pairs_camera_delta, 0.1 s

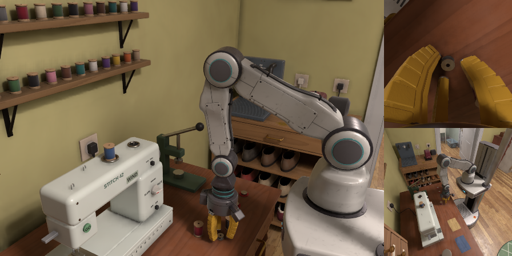R 87 322 1017, -1 92 38, -76 24 -61, 36. Camera 702, 1 -92 -38

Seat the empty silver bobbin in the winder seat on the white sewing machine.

position x=-1 y=+9 z=+3 rotation rx=+0.1 ry=+0.0 rz=+0.1 grip=-21
